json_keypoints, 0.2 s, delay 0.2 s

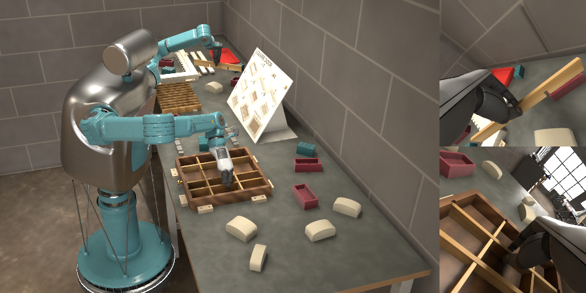R 548 -198 34, 2 -3 -100, 47 -88 3, 0, tips 14 39 124, 16 56 125, 7 45 63. L 303 688 133, 2 8 -100, -13 -99 -8, 0, tips 15 -39 124, 16 -55 125, 7 -45 63. Base. Camera 841 -1465 978, -21 83 -52, 97 23 -2
{"right": {"points": [546.3, -194.2, 154.2, 543.8, -188.8, 33.9, 553.1, -206.5, 34.6], "thumb": [14.0, 38.6, 124.4], "index": [16.1, 55.8, 125.2], "middle": [6.8, 45.2, 62.6]}, "left": {"points": [300.9, 678.7, 253.0, 301.9, 678.0, 132.6, 304.5, 697.8, 134.2], "thumb": [14.9, -39.5, 124.0], "index": [16.3, -55.3, 125.2], "middle": [6.6, -44.8, 63.1]}, "base": [0.0, 0.0, 0.000]}

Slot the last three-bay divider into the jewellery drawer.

{"right": {"points": [546.3, -194.1, 153.3, 543.1, -187.4, 32.9, 553.8, -207.7, 33.7], "thumb": [13.8, 32.9, 124.5], "index": [15.1, 61.0, 125.3], "middle": [6.8, 45.2, 63.6]}, "left": {"points": [297.8, 599.9, 271.5, 297.8, 596.6, 151.1, 310.3, 612.6, 152.4], "thumb": [15.9, -49.7, 120.4], "index": [18.0, -45.4, 121.4], "middle": [6.6, -44.9, 63.1]}, "base": [-0.1, -0.1, 0.000]}
